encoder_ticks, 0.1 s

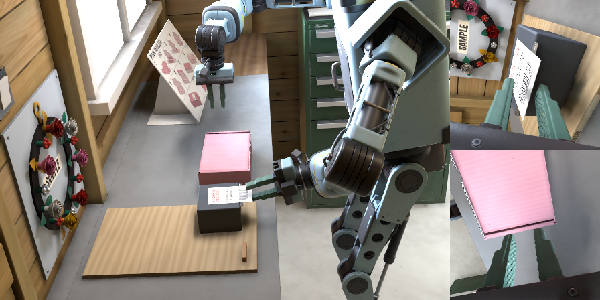R joints 97 24 -97 95 88 -83 -18, 449 -79 188, 0 0 -100, 100 -2 0, 22. L joints 52 60 -113 127 -50 -85 27, 348 269 94, 97 3 -25, -25 -2 -97, 26. Torso joints 512. Base. Camera 297 1536 920, 8 -87 -48, -100 -4 -8
3146,2317,947,3127,3044,1109,1848,22,2645,2729,763,3497,1474,1083,2355,26,512,0,0,2048

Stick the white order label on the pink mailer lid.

3146,2317,947,3127,3044,1109,1848,22,2644,2729,763,3498,1472,1082,2355,0,512,0,0,2048
